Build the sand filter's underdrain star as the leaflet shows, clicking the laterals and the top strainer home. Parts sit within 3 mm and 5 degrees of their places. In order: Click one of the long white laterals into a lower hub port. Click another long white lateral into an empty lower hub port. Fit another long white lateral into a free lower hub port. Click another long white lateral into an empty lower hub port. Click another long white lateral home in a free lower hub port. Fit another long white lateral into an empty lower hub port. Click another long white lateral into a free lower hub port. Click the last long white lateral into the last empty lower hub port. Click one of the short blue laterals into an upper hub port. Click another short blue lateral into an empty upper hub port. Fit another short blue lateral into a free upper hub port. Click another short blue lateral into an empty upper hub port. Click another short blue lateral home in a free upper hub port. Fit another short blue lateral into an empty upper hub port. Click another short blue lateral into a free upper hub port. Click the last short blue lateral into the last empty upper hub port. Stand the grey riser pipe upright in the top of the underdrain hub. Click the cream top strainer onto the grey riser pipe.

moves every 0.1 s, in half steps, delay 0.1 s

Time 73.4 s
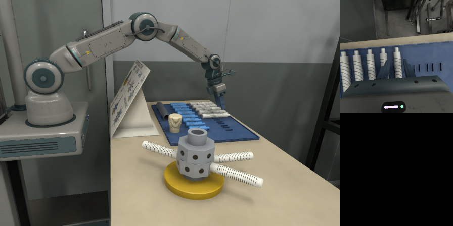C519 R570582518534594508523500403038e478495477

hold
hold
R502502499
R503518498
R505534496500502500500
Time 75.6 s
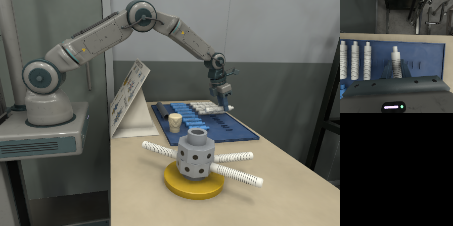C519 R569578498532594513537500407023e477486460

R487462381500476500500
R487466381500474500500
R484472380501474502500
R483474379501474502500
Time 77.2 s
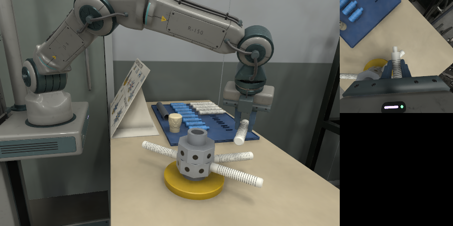C519 R555559392513594531592500461023e463490393

R446542396500462500500
R440558408500460500500
R435570424500460500500
R437572447500458500500
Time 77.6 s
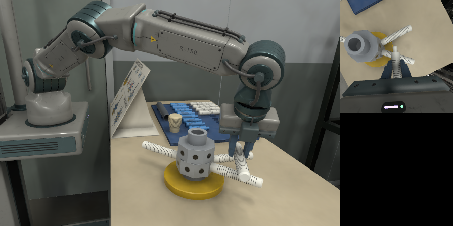C519 R545568369504594534599500488023e461502383

R443564470500460500500
R459548495500466500500
R474530512499474498500
R485514516499484498500
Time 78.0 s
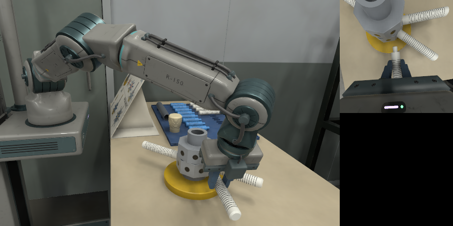C519 R534580361495594534599500514023e458507378

R491506514
R498502511
hold
R500500503
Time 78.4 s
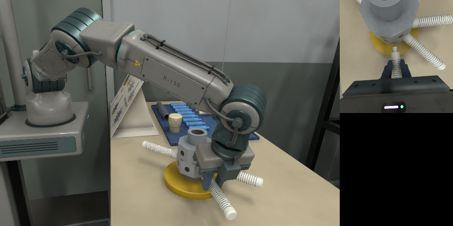C519 R531584364492594533597500524023e457505377

hold
R500500500
hold
hold
hold
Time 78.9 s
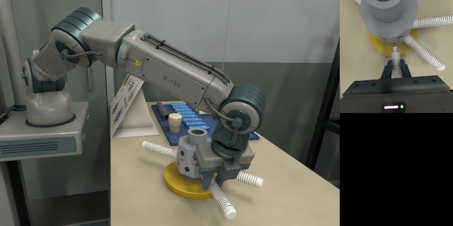C519 R531584365492594533597500523023e457505377

R498500501498498501500e496504495
R495500504497498500500e492494496
R494500505497500500500
R494498509
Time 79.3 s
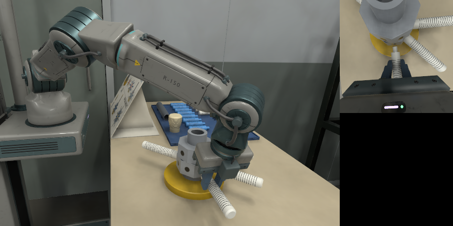C519 R530584365492594532597500524023e456504377

R497498510
R498498511
R498500511
R497500512
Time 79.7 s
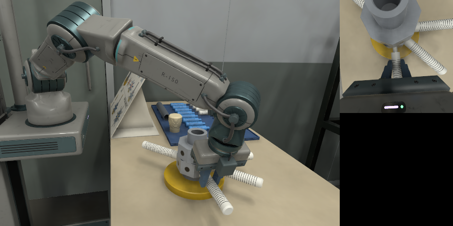C519 R530584367492595531597500524023e455502377

R498500514
R498500511
R498500511
R497500512
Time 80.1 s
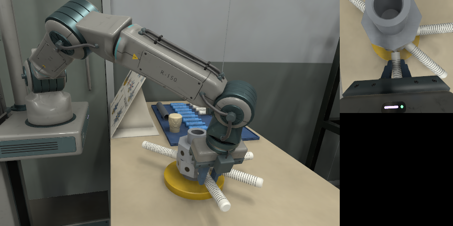C519 R529584370492595532597500524023e454500377

R497500512
R496500515
R497500520
R495500524
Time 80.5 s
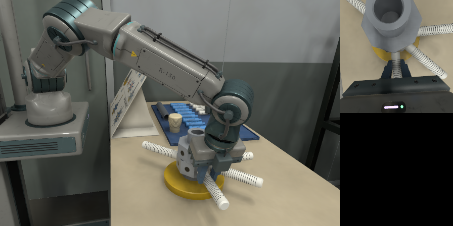C519 R529584370493595531597500523023e453498378

R496500528
R500498503500500500500 B500500500
hold
R498498501501500502500
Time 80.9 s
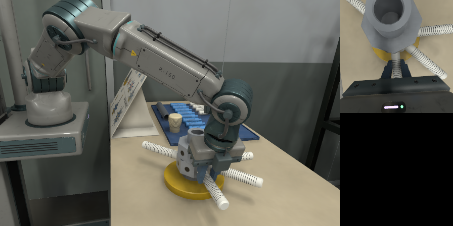C519 R529584370493595530597500523023e453498378

R500498503
hold
hold
R503500500503498500500
R503500498
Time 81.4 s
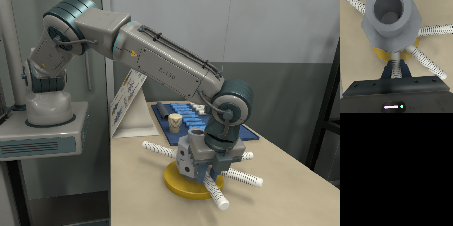C519 R529584370493595530597500523023e453498378

R502500496
hold
hold
R500500500500500500500
hold
